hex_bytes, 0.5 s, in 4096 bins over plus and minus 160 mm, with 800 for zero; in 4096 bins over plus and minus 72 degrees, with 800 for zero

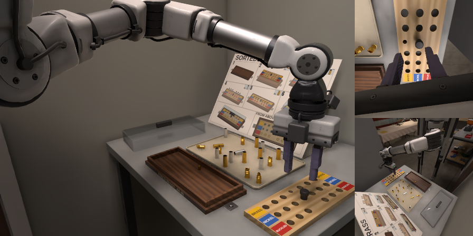R 240 295 495, -1 100 -1, 72 0 -70, 40. Base. Camera 374, -2 32 95, 100 6 0

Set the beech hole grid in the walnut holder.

8198468BF7FA8047D0A1F800800800
